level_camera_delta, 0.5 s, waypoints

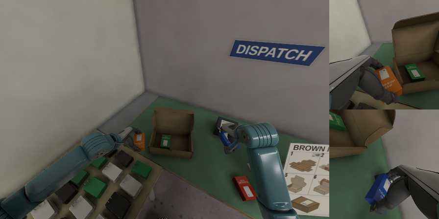R 309 458 303, 31 95 3, -10 0 99, 80, tips 15 0 125, 21 95 126, 4 95 125. L -130 490 316, 49 87 7, 13 1 -99, 80, tips 15 0 125, 21 -95 126, 4 -95 126. Base. Camera 601, 0 66 76, 100 0 0

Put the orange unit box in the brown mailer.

R465508470500490501485t500514501i500492501m500494500 L681503498499529500485t501486501i499509501m500505500 B500500500
